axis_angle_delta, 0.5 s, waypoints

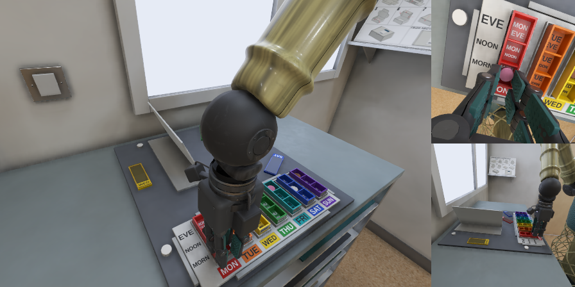R 559 48 56, 0 1 -100, -30 -95 -1, 19. Base. Camera 447 229 398, 52 -67 -53, -77 -64 4

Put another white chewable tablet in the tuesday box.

position: 0.0 0.0 0.0; gripper: 3.0
base: 0.0 0.0 0.0
